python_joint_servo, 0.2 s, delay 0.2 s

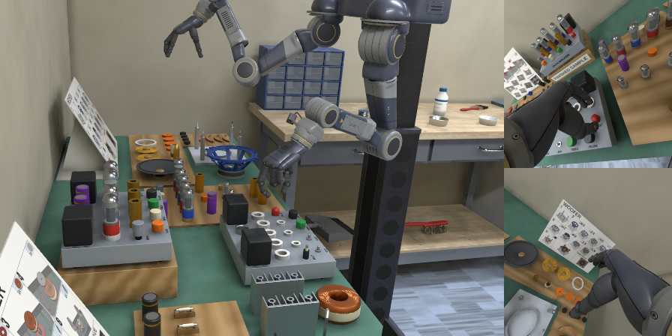R joints 11 63 23 89 -4 -115 -32, 540 -377 375, 0 0 -100, 100 0 0, 96, tips 15 -12 123, 21 106 124, 4 106 125, -13 107 122, -28 104 102. L joints 34 -11 -11 121 5 -73 -12, 379 293 107, 0 0 -100, -98 -21 0, 37, tips 15 -21 125, 24 -73 126, 7 -73 126, -10 -40 66, -21 -39 60. Torso joints 694. Base. Camera 774 1481 595, -25 -91 -33, -97 25 6
right.servo_j([0.192, 1.093, 0.410, 1.549, -0.078, -2.011, -0.555])
right.gripper.move(0.096)
right.move_thumb(0.015, -0.012, 0.123)
right.move_index(0.021, 0.106, 0.124)
right.move_middle(0.004, 0.106, 0.125)
right.move_ring(-0.013, 0.107, 0.122)
right.move_little(-0.028, 0.104, 0.102)
left.servo_j([0.599, -0.201, -0.190, 2.107, 0.090, -1.278, -0.211])
left.gripper.move(0.037)
left.move_thumb(0.015, -0.021, 0.125)
left.move_index(0.024, -0.073, 0.126)
left.move_middle(0.007, -0.073, 0.126)
left.move_ring(-0.010, -0.040, 0.066)
left.move_little(-0.021, -0.039, 0.060)
torso.move(0.694)
base.move(0.000, 0.000, 0.000)

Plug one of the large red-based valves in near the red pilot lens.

right.servo_j([0.192, 1.093, 0.410, 1.550, -0.078, -2.012, -0.555])
left.servo_j([0.455, 0.017, -0.346, 1.958, 0.085, -1.331, -0.113])
left.gripper.move(0.042)
left.move_thumb(0.015, -0.018, 0.125)
left.move_index(0.024, -0.075, 0.126)
left.move_middle(0.007, -0.075, 0.126)
